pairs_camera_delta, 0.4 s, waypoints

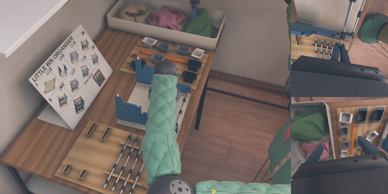R 247 -434 1569, 1 69 73, -18 72 -68, 110. L 71 57 1235, 1 69 73, 94 24 -23, 7. Camera 1105, 0 -69 -73

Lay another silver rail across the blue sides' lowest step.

R: position x=+0 y=+0 z=+0 rotation rx=+0.0 ry=+0.0 rz=+0.1 | L: position x=+27 y=-71 z=+59 rotation rx=-0.1 ry=-0.4 rz=-0.4 grip=-7
